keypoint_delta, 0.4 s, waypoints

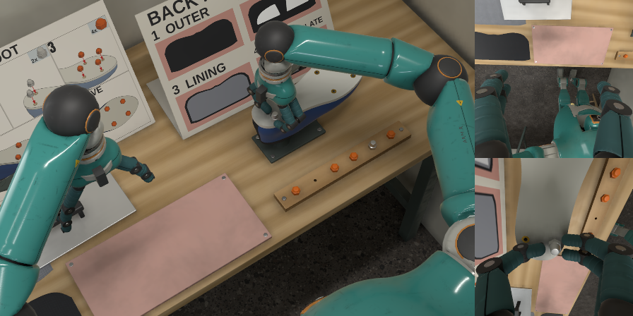R 29 1250 856, 0 100 0, 72 0 -70, 21, tips 0 -20 129, 12 18 131, -12 18 131. L -246 1029 560, 0 100 0, 86 0 52, 126, tips 0 75 145, 12 -74 147, -12 -74 147. Base. Camera 1386, -3 85 52, 100 4 0

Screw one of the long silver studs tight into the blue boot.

R500499500509501491491501510t500507501i500492500m500493500 L500499500501501499501500499 B500500500
